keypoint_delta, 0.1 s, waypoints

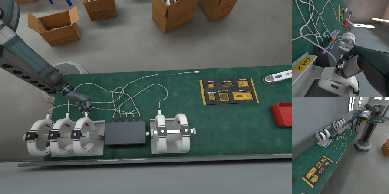R -362 810 197, 9 62 -78, 99 -11 2, 0, tips 13 36 124, 20 57 125, 7 45 62. Base. Camera 989, -3 94 33, 100 3 0

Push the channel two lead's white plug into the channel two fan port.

R497509504506483488506483489t502520493i499482492m500500500 B500500499
